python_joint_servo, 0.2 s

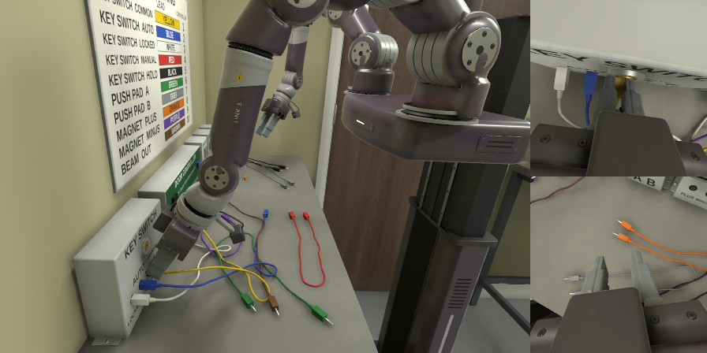R joints 53 43 14 117 -98 -36 13, 356 -368 171, 47 35 -81, 58 -82 -3, 31. L joints 13 50 43 75 -21 -20 9, 539 270 62, 54 -1 -84, -1 -100 0, 11. Torso joints 881. Base. Camera 362 722 419, -2 -93 -36, -100 1 4
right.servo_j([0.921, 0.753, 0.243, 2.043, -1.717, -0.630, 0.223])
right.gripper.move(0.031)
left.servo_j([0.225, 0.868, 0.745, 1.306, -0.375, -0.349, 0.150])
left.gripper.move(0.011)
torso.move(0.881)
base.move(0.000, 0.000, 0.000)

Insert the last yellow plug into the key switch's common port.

right.servo_j([0.921, 0.754, 0.242, 2.042, -1.718, -0.630, 0.226])
left.servo_j([0.228, 0.858, 0.760, 1.309, -0.361, -0.386, 0.135])
left.gripper.move(0.021)
